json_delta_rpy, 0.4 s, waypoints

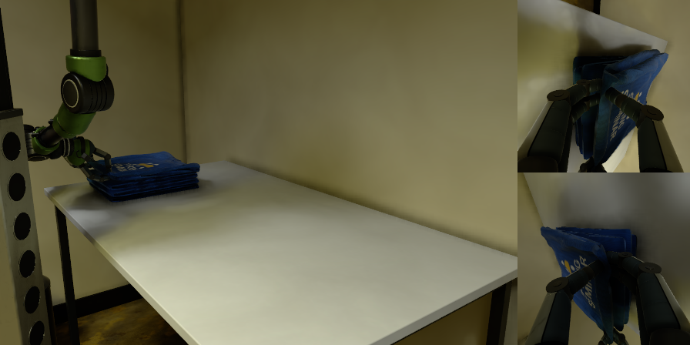R 382 -108 99, 46 -51 -73, -48 54 -69, 1, tips 0 -7 143, 12 10 146, -12 11 146. L 540 31 98, 46 -51 -72, 48 -54 69, 1, tips 0 10 143, 12 -8 145, -12 -8 145. Base. Camera -1068 -769 475, 96 10 -24, 11 -99 -1

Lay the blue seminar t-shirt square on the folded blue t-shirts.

{"right": {"position": {"x": -2.3, "y": 1.3, "z": -10.9}, "rotation": {"roll": -0.6, "pitch": -0.5, "yaw": 0.0}, "grip": 0.00, "thumb": {"thumb_x": 0.0, "thumb_y": 22.4, "thumb_z": -13.0}, "index": {"index_x": 0.0, "index_y": -20.7, "index_z": -10.4}, "middle": {"middle_x": 0.0, "middle_y": -20.9, "middle_z": -10.4}}, "left": {"position": {"x": -2.6, "y": 2.3, "z": -11.5}, "rotation": {"roll": -0.4, "pitch": 0.1, "yaw": 0.0}, "grip": 0.00, "thumb": {"thumb_x": 0.0, "thumb_y": -22.0, "thumb_z": -12.2}, "index": {"index_x": 0.0, "index_y": 18.2, "index_z": -8.9}, "middle": {"middle_x": 0.0, "middle_y": 18.7, "middle_z": -9.6}}}
